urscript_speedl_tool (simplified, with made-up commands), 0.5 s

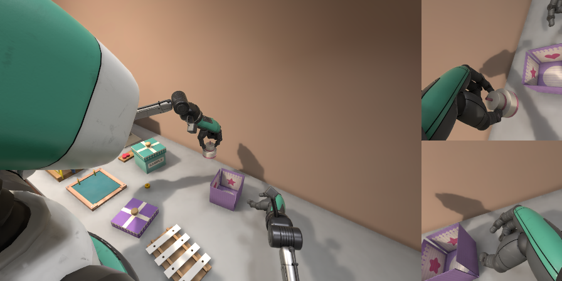R 188 539 476, -48 55 68, 82 1 57, 26, tips 15 19 124, 15 75 125, 6 44 74, -10 40 66, -21 39 60. L 21 441 646, -1 98 18, -96 4 -27, 18, tips 14 -25 124, 15 -70 125, 6 -45 63, -10 -42 56, -22 -42 51. Base. Camera 628, 3 54 84, 100 -6 0

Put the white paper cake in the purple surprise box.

right: speedl(in_tool([0.000, 0.000, 0.000, 0.00, 0.00, 0.00]), a=5)
right: rq_move(186)
right: set_thumb([0.000, 0.000, 0.000])
right: set_index([0.000, 0.000, 0.000])
right: set_middle([0.000, 0.000, 0.000])
right: set_ring([0.000, 0.000, 0.000])
right: set_little([0.000, 0.000, 0.000])
left: speedl(in_tool([0.186, -0.080, 0.018, 0.01, 0.00, 0.12]), a=5)
left: rq_move(248)
left: set_thumb([0.000, 0.000, 0.000])
left: set_index([0.000, 0.000, 0.000])
left: set_middle([0.000, 0.000, 0.000])
left: set_ring([0.000, 0.000, 0.000])
left: set_little([0.000, 0.000, 0.000])
set_base([0.000, 0.000, 0.000])
